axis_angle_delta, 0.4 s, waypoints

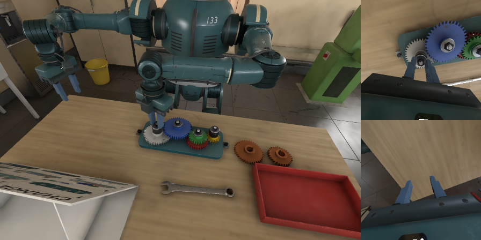R 365 -410 120, -1 0 -100, 97 -25 -1, 46. L 414 -80 79, -1 0 -100, 43 90 0, 24. Base. Camera 822 56 502, -71 -10 -69, -16 99 3

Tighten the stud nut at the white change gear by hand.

right position: 0.0 0.0 0.0
left position: 0.0 0.0 0.0; rotation: 0.01 -0.01 1.00 52.7
base: 0.0 0.0 0.0
